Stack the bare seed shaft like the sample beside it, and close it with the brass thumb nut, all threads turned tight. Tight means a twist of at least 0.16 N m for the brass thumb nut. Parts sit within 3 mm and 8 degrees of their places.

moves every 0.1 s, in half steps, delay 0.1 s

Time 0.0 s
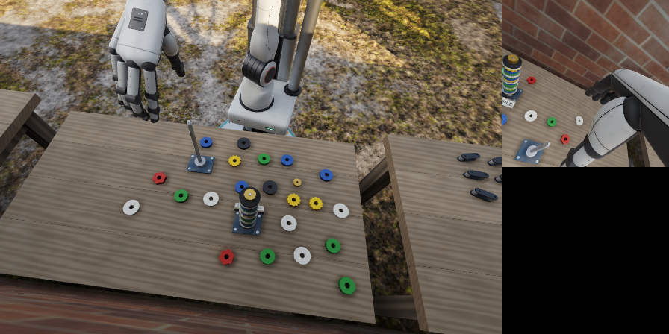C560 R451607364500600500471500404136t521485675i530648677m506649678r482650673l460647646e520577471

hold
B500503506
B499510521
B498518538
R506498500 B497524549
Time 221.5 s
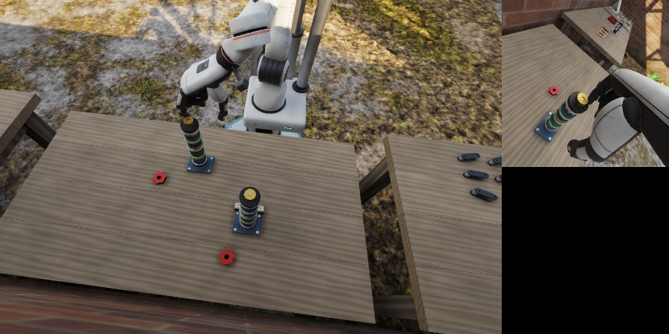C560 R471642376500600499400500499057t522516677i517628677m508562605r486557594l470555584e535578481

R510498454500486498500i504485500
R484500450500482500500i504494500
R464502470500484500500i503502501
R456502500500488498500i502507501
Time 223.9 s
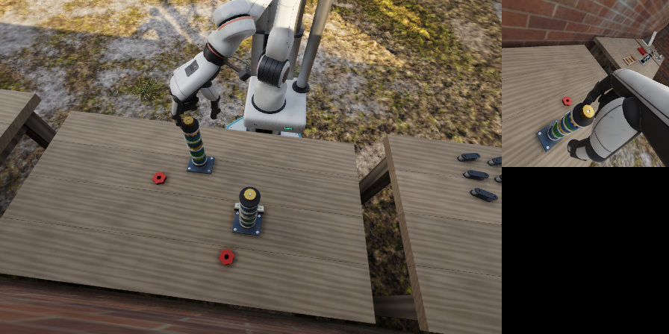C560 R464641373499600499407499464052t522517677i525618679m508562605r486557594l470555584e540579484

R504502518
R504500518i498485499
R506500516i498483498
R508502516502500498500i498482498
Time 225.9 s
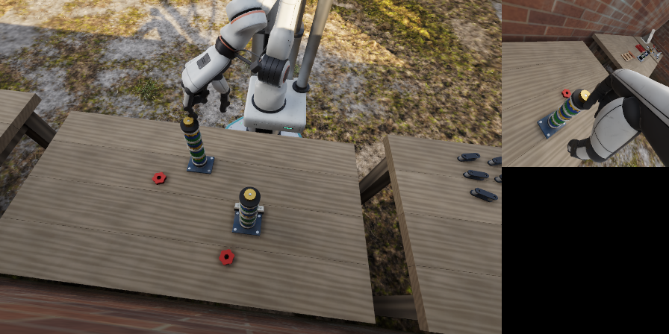C560 R471641381500600500406500465048t522517677i522611678m508562605r486557594l470555584e542582492

R504500486i501510500
R504502486i501511500
R502502486i501512500
R500502484i501513500
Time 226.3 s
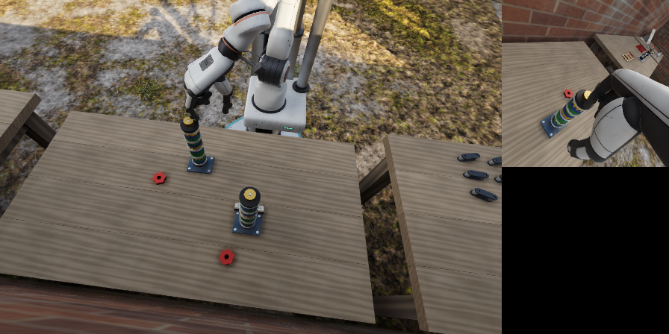C560 R473641379500600500406500465049t522517677i522612678m508562605r486557594l470555584e541581491

R498502484
R494502486i500514500
R492502486i499514500
R492502486i499515500
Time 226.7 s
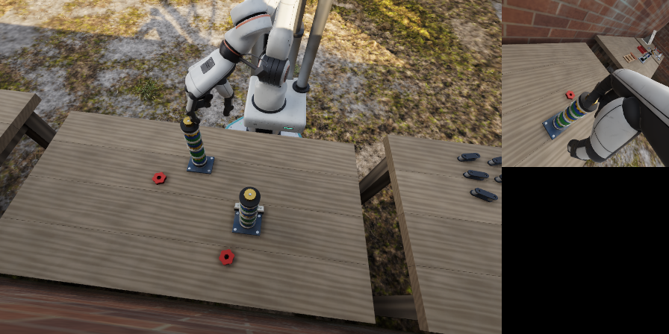C560 R474641376500600500407500464049t522517677i523613678m508562605r486557594l470555584e540581489

R490502488i498516500
R488502490i498517500
R484502494i497516499
R482502496i496514499
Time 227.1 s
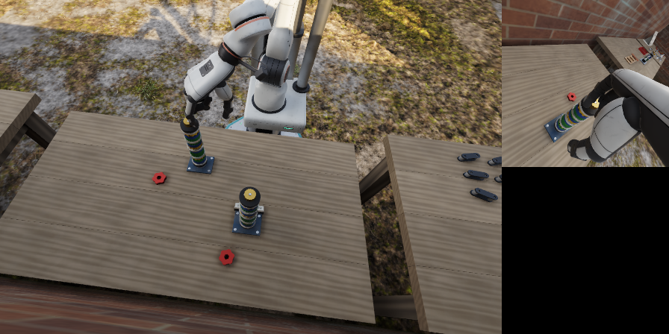C560 R473641373500600500407500463052t522516677i524618679m508562605r486557594l470555584e539580487

R482502496i495512499
R482500498
R484500500i495504499
R486500504i496499499
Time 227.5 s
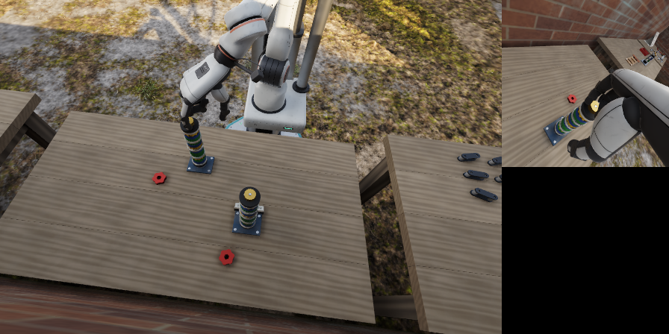C560 R470641372500600500407500463057t522516677i522629678m508562605r486557594l470555584e539579485

R486500504i497495499
R486500504i498492499
R486500504i498491500
R488498506i499490500
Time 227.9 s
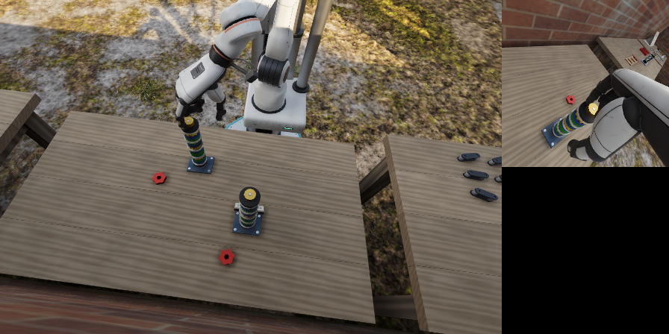C560 R468642372501600500407500463056t522516677i520626677m508562605r486557594l470555584e539579483

R490498510i499490500
R490498512i499489500
R490498512i499488500
R492500512i500487500
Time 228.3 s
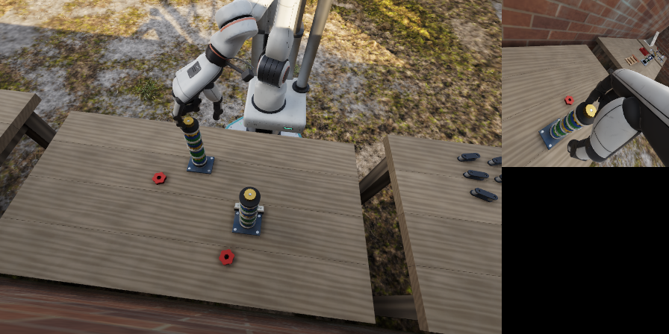C560 R465642373500600500407500463054t522516677i520623677m508562605r486557594l470555584e540579483

Ri500487500
Ri500487500
Ri500486500
Ri501485500
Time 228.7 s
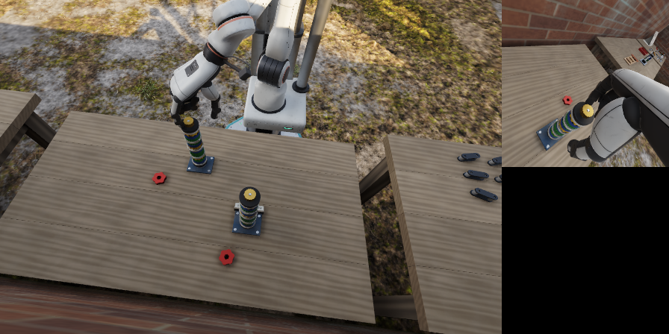C560 R464642373500600500407500463053t522516677i520621678m508562605r486557594l470555584e540579483

R502500504t500501500i501493500
R496498498t500505498i501498500
R490494490t500509490i500499500
R490488490t500511483
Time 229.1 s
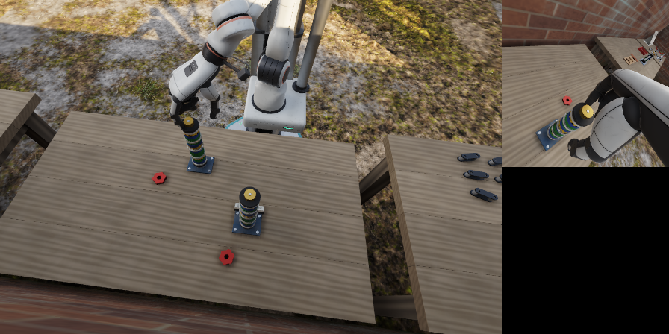C560 R463641372500600500407500464047t522522674i521619678m508562605r486557594l470555584e539579482

R496482496t500507486i500501500
R494484500t500503491
R490486502t502506493
R484496502t502510494i500498500
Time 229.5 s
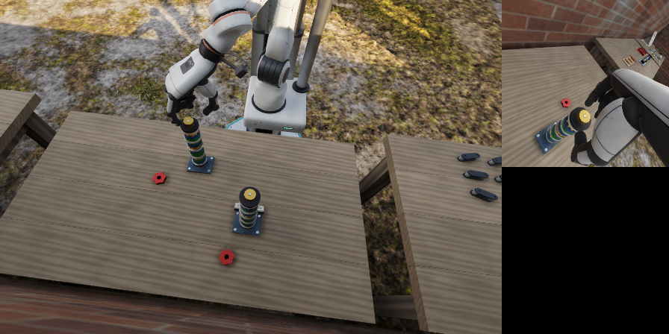C560 R461638372500600500407500464039t523531658i521620678m508562605r486557594l470555584e539578480

R478504502t502511495i501494500m500500499r500500499l500500499
R476514502t500500499i500495500m500500501r499500500l500500501
R478520502i500492493r499500500
R486524502t499494500i501489483r500500501
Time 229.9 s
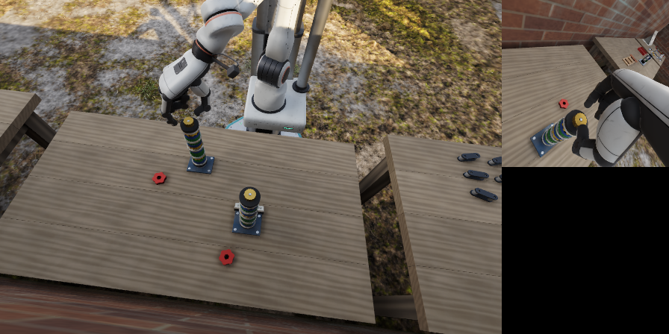C560 R456641372501600500407501464029t524535655i521610674m508562606r485557594l469555585e539578478

R496524502i502488480
R500522500t500499500i502490486l501500500
R500518500i501495494
R500516502t499496504i500497499
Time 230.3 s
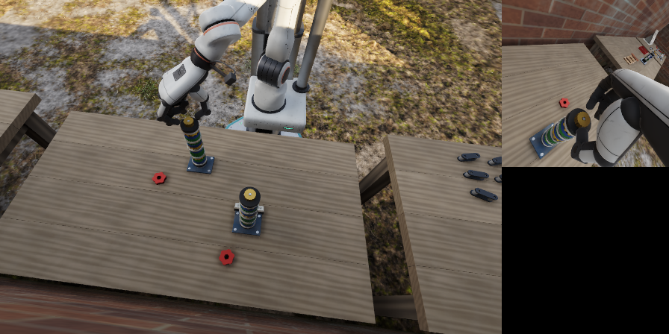C560 R456646373500600500407500464025t524534655i524599656m508562606r486557594l470555585e539578478

R500510502t499497504
R500504500t500502501i501496499m500500498r500500498l500500498
Rt500502498i500498500m501500500r500500499l500501500
Rt501504497i500497500l500501500
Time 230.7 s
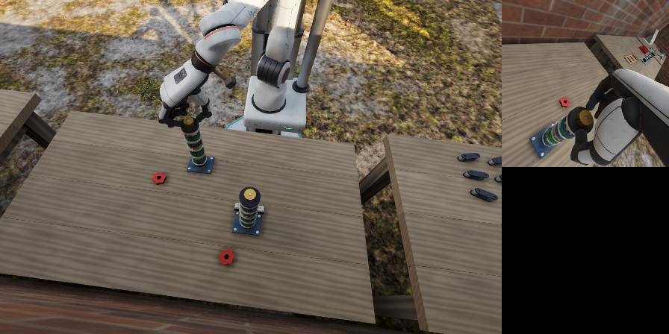C560 R456647373500600500407500464025t523532656i524596656m509562605r486557593l470556584e539578478

Rt500502499i500498500m500501500
Rt501507499i501494498m500500496r500501497l501500497
Rt501515496i502488494r500500496
Rt502523492i503482491m500500495r500500496l501501496
Rt502524492i503483492m500500495r500500496l501501496
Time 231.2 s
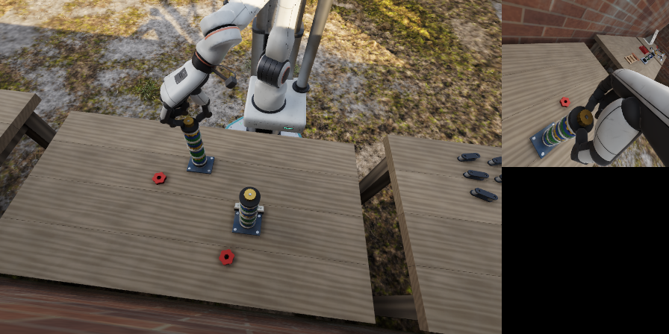C560 R456647373500600500407500464021t523533656i525591654m509562602r486557590l470556582e539578478

Rt504527489i504480492r500500496
Rt504527489m500500496r500501496l500501497
R500500500500500500500m500500496r500501496l500501497
Ri503480491m500500496r500501496l500501497
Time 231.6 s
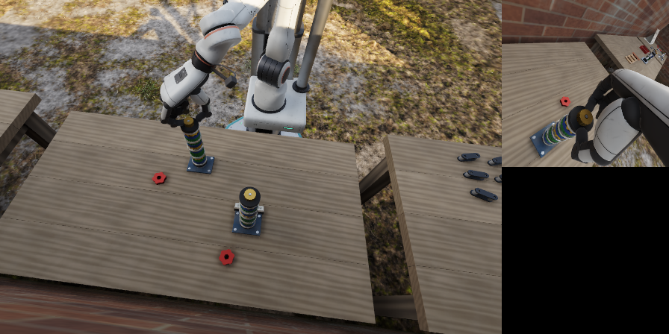C560 R456647373501600500407501464021t523534657i526591655m509562596r486558586l470558577e539578478

Rm500500496r500501496l500501497
Rm500501496r499501497l500501497
Rr499501497l500501497
Rm500502498r499502498
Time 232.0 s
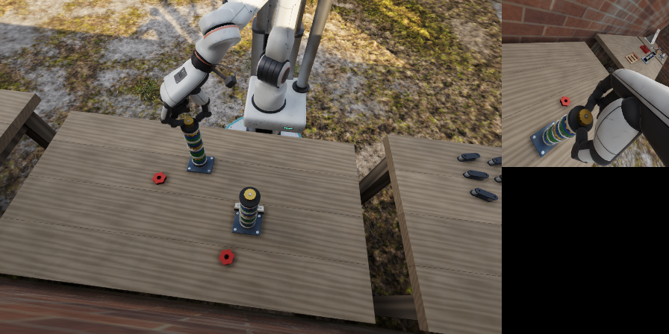C560 R456647373501600500407501464021t523534657i526591655m509563590r486559581l469559573e539578478

Rm500501498
Rm500501499r500502499
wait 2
Rl499500500
R500500498t502514495i501489496
R500498498498500502500t500499500i500499500r501500500
R500496498498500504500i500501500
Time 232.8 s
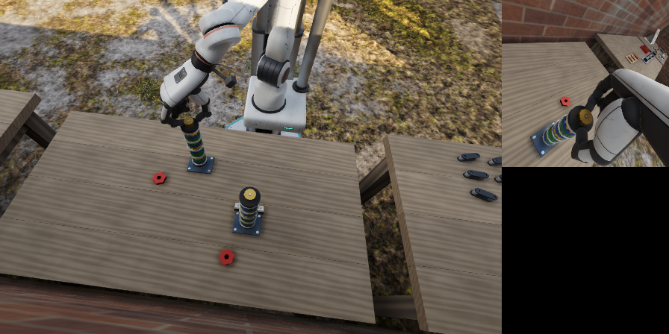C560 R456647373501600500407501464022t523534657i525591656m509564589r486561579l468559572e539578478

R500490500t500498500i500502500r500499500l501500500
R502488500t500498500i500502500r499500500
R500486502t500497500i500503500
R502480502t498493505i498510504m500498506r499500504l500500503
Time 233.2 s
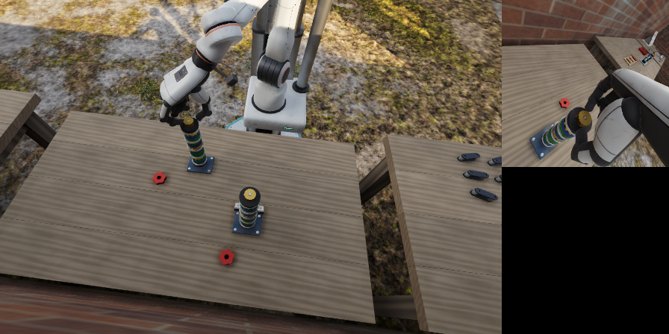C560 R456645373500600499407499464026t523532657i525594656m509564589r486561579l468559572e539578479

R508466502t496491513i497515515m500499508r500498505l501497507
R514468504t498490517i497513520m500499508r500497510l502495507
R518482504t502490514i499509515m500500509l502498507
R518496504t502494507i499508507m500499508r500500505l500501504
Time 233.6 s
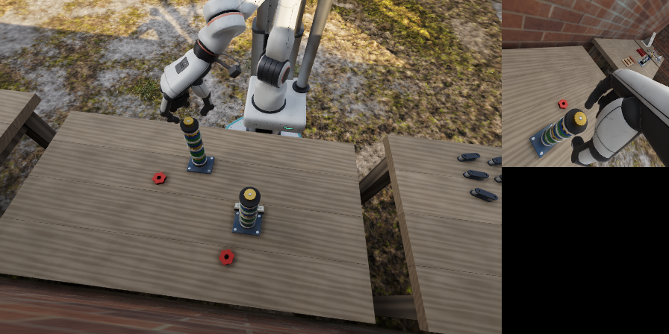C560 R459639373499600499407499464046t520519674i522611676m509562599r486558589l469555580e540579481

R514502504r500500503l500501504
R510504502t501499501m500500503r500500503
R504506500
R500508500t500499500r500499502l501499501
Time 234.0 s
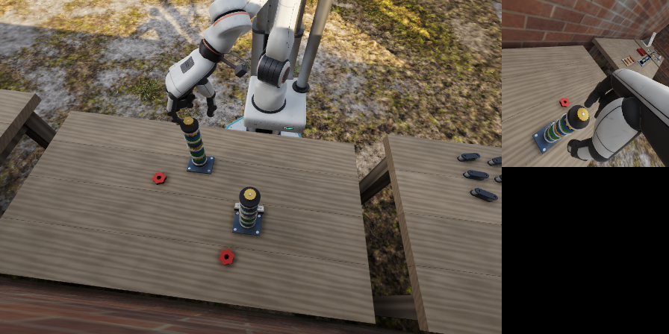C560 R461640374499600499407499464052t523516677i521616678m509562605r486558592l469556584e540579482

R500508500
hold
Rt499500500
hold
R500500502
hold
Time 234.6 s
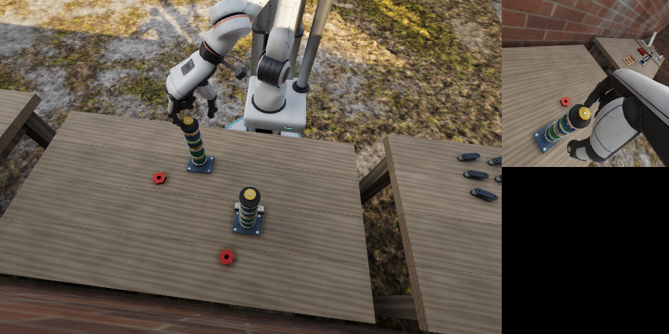C560 R461641374500600499407499464052t521516677i521616678m509562605r486557593l470555584e540579482

R500500502
R502500506
R506500510
R506502510
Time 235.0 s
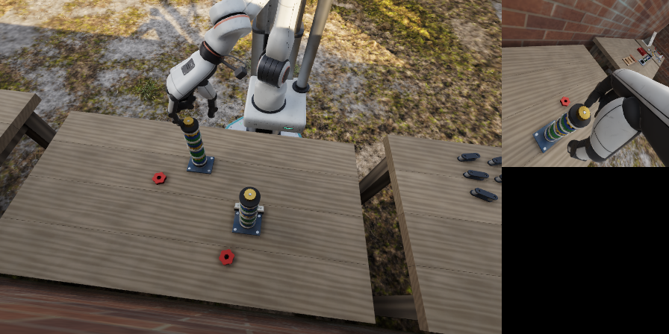C560 R462641375499600499407499464052t521516677i521616678m509562605r486557593l470555584e541579484

R506502510
R506502510
R506500510
R506500510i501496501
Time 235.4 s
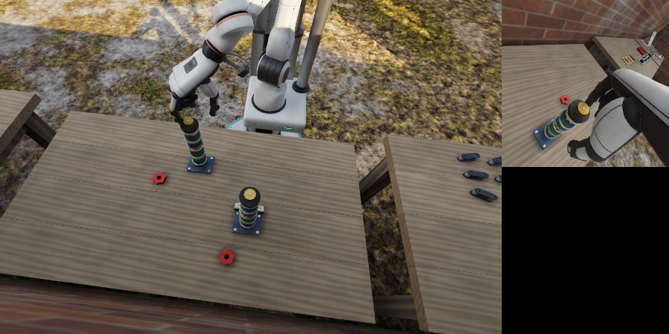C560 R463641377499600499407499464054t521516677i521620678m509562605r486557593l470555584e542580486

R508502510i501494501
R508502510
R510500510i500491500
R510500510i501490500
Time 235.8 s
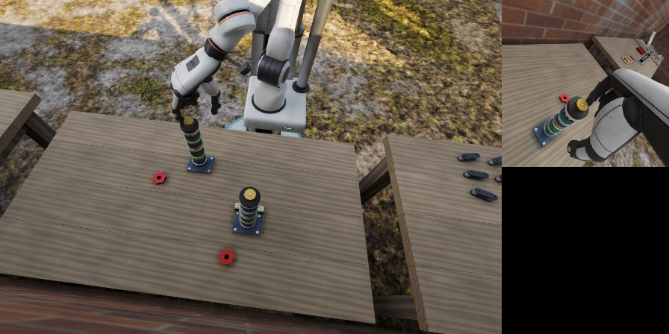C560 R464641379499600499407499464055t521516677i521622678m509562605r486557593l470555584e543581488

R512502508i501489500
R512500506i502489500
R514500504i502489500
R514500502
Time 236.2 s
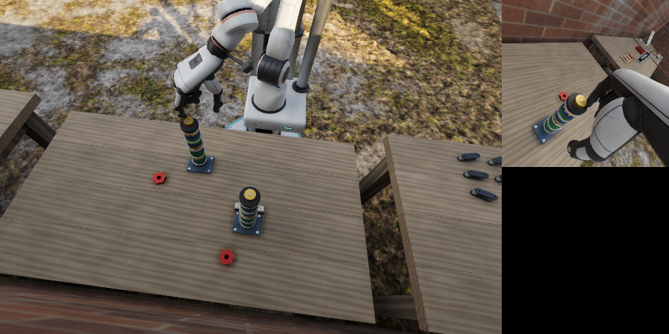C560 R466641381499600499406499465052t521516677i520617678m509562605r486557593l470555584e544581490

R516500500
R514502500
R512502498i502499500
R512500494i502501500
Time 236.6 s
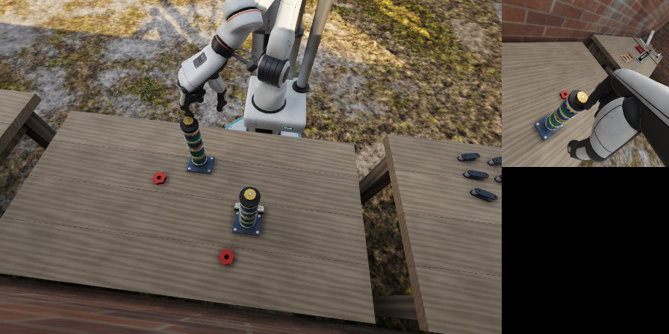C560 R468641382499600499406499465049t521516677i521610678m509562605r486557593l470555584e544582492

R512500492i502502500
R510502492i502504500
R510500492i502506500
R510500490i502507500
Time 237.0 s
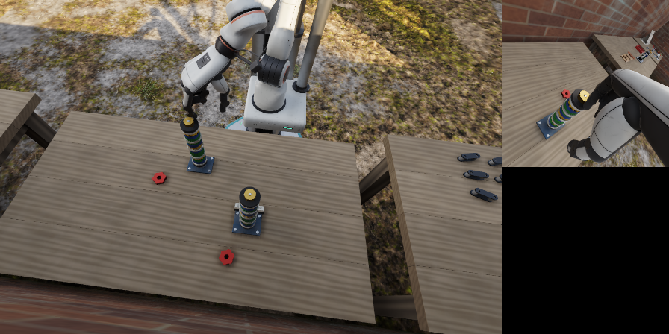C560 R471641381499600499406499465049t521516677i522610678m509562605r486557593l470555584e543582492

R508500488i501507500
R504500486i501508500
R502502486i500509501
R502502486i500510501
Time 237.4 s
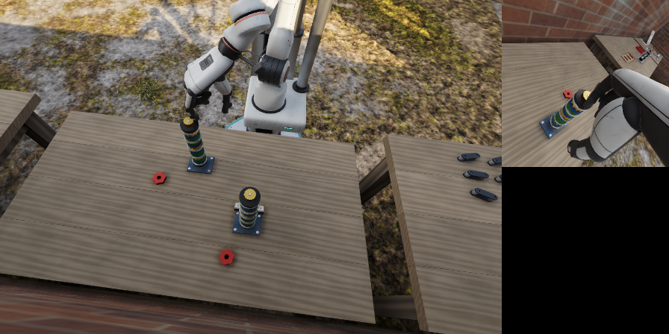C560 R473641379499600499407499465049t521516677i522611677m509562605r486557593l470555584e542582492

R502502486i500512501
R498502484i500512500
R494502486i500513500
R492502486i500514500
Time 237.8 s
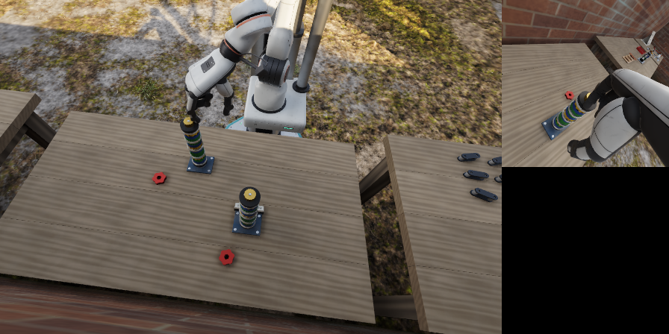C560 R474641376499600499407499464049t521516677i522612678m509562605r486557593l470555584e540581490

R490502486i500515499
R490502484i500517499
R488502484i500519499
R484500486i500522500
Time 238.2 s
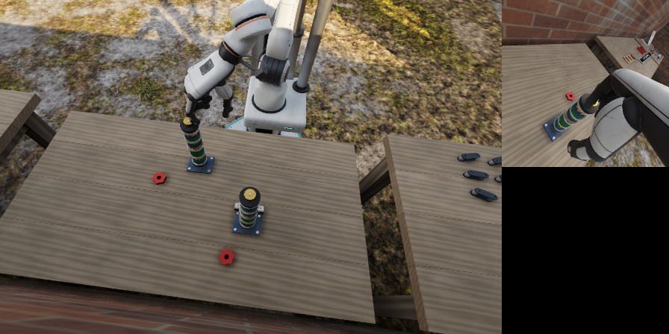C560 R473641374499600499406499465048t521516677i522609678m509562605r486557593l470555584e539580488

R482500492i499523500
R480500492i499525500
R478500490i499528499
R498500502500500500500i499531499
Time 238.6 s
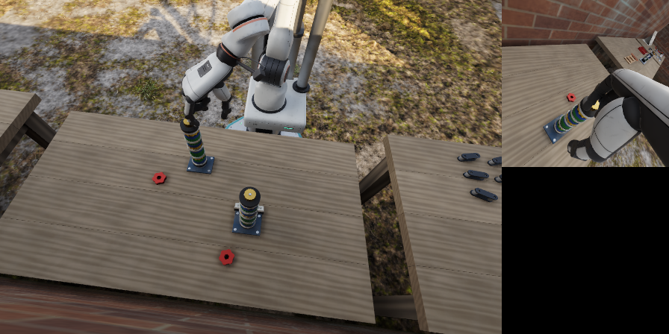C560 R472641373500600499407500464046t521516677i522605678m509562605r486557593l470555584e539580486

Ri499534498
Ri498532497
Ri498530497
Ri497531497
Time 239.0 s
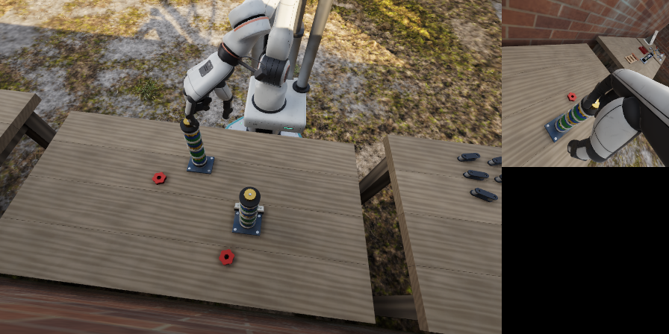C560 R474641374501600499407500464050t521516677i523613678m509562605r486557593l470555584e539580487

hold
R492500500t500504499i497506493
R506498504t501508494i500493483
R516492508t501512485i501487479
R516484506t501510483i502484485
R502484502502500502500t500503491i501492494
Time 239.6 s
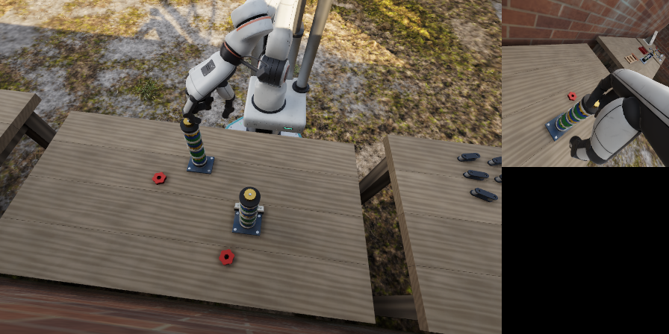C560 R476640375500600499407500464034t522527667i523604659m509562605r486557593l470555584e539581490

R482486498t501504491i501495499
R464490496t502509494i501496500
R442498495t500505497i500497499m500500499
R430506495t500498501i500499500m500500501
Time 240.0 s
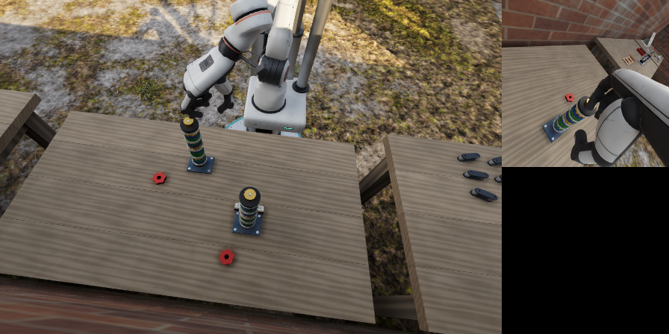C560 R471638374499600500407499464023t524535655i524596656m509562605r486557593l470555584e540580485

R426514495t500500499i500499500
R434520495m500500501
R462524496
R490526500t500503499i500499500
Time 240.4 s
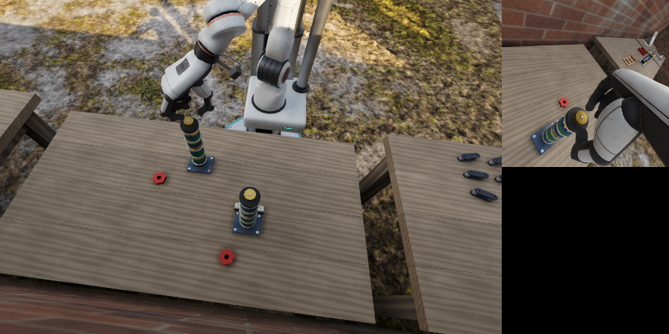C560 R456641373500600501407501464022t524535655i524595656m509562606r486557593l470555584e539578478

R502522502t501510497i501492497m500500497r500501498l500501498
R502518500500500502500t500501500i500499500m499500500r500500501l501500500
R500514500t500500501i499502501r500500501
R500508500i499505502m500500502
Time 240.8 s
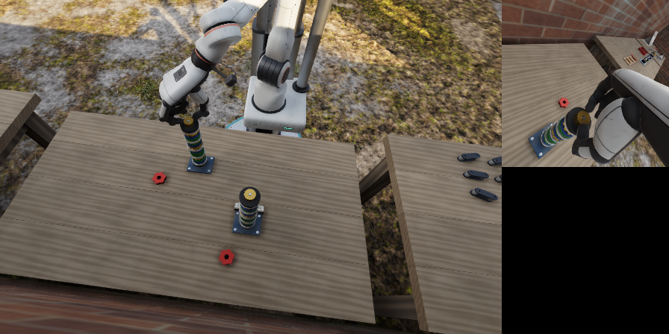C560 R456646373499600501407500464015t524540653i525592655m509562604r486557593l470556584e539578478

Rt500499501
hold
R500500502i500499500
Ri500499500
Rt501505500i501496500
